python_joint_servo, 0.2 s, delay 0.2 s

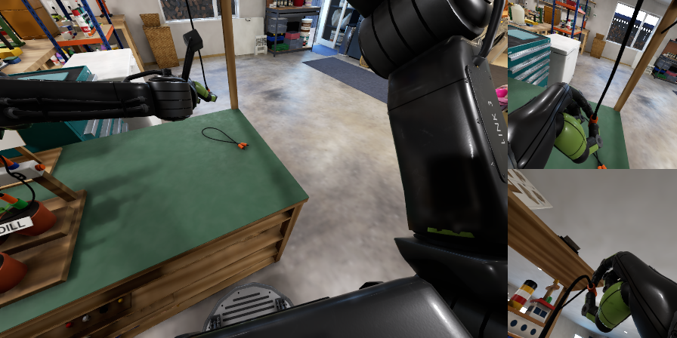R joints 123 8 -75 52 -3 -43 78, 656 -47 734, 100 0 0, 0 0 100, 2, tips 19 33 107, 20 57 108, 6 45 62, -10 43 56, -22 42 51. L joints 117 25 -109 104 41 -64 155, 611 8 270, 58 -59 -56, -77 -63 -13, 2, tips 18 -33 106, 19 -57 108, 7 -43 73, -10 -40 65, -21 -39 58. Torso joints 375. Base. Camera 101 -16 492, 65 -14 -74, -21 -98 0
right.servo_j([2.154, 0.145, -1.317, 0.915, -0.044, -0.754, 1.353])
right.gripper.move(0.002)
right.move_thumb(0.019, 0.033, 0.107)
right.move_index(0.020, 0.057, 0.108)
right.move_middle(0.006, 0.045, 0.062)
right.move_ring(-0.010, 0.043, 0.056)
right.move_little(-0.022, 0.042, 0.051)
left.servo_j([2.035, 0.429, -1.906, 1.810, 0.708, -1.121, 2.703])
left.gripper.move(0.002)
left.move_thumb(0.018, -0.033, 0.106)
left.move_index(0.019, -0.057, 0.108)
left.move_middle(0.007, -0.043, 0.073)
left.move_ring(-0.010, -0.040, 0.065)
left.move_little(-0.021, -0.039, 0.058)
torso.move(0.375)
base.move(0.000, 0.000, 0.000)

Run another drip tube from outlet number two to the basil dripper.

right.gripper.move(0.000)
right.move_thumb(0.020, 0.040, 0.103)
right.move_index(0.020, 0.048, 0.104)
right.move_little(-0.022, 0.042, 0.050)
left.gripper.move(0.000)
left.move_thumb(0.018, -0.041, 0.102)
left.move_index(0.020, -0.048, 0.103)
left.move_middle(0.007, -0.043, 0.069)
left.move_ring(-0.010, -0.040, 0.061)
left.move_little(-0.020, -0.040, 0.054)
